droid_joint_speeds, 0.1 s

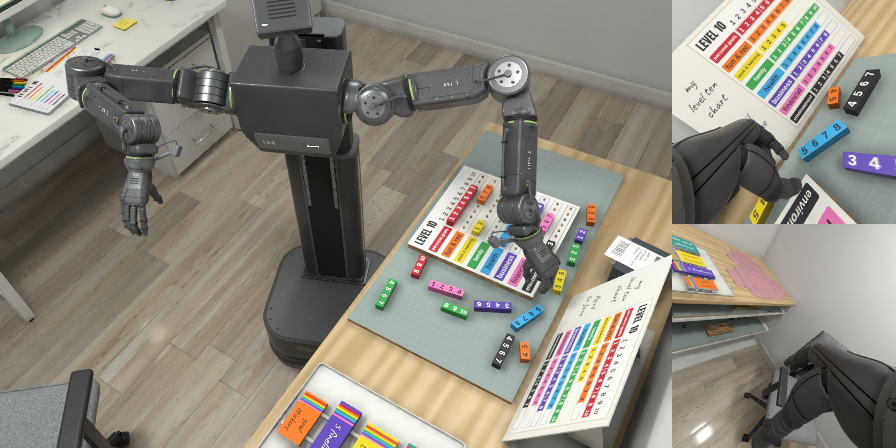R joints 144 76 -130 137 76 -72 63, 420 -259 1083, 0 0 -100, 100 0 0, 81, tips 13 -10 103, 18 89 104, 3 90 105, -11 90 102, -24 88 86. L joints 31 109 -69 104 51 -35 83, 340 625 896, -1 0 -100, -63 -77 1, 16, tips 12 -19 105, 13 -59 106, 6 -37 62, -9 -33 55, -18 -33 50. Torso joints 720. Base. Camera 1250 436 2099, -64 -19 -75, -21 97 -8

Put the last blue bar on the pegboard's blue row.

[0.01, 0.01, 0.00, 0.01, 0.00, -0.01, 0.00, 0.00, 0.000, 0.000, 0.000, 0.000, 0.000, 0.000, 0.000, 0.000, 0.000, 0.000, 0.000, 0.000, 0.000, 0.000, 0.000, -0.01, -0.38, 0.34, -0.31, 0.20, -0.18, -0.56, 0.80, 0.000, 0.000, 0.000, 0.000, 0.000, 0.000, 0.000, 0.000, 0.000, 0.000, 0.000, 0.000, 0.000, 0.000, 0.000, 0.000, 0.000, 0.000, 0.00]
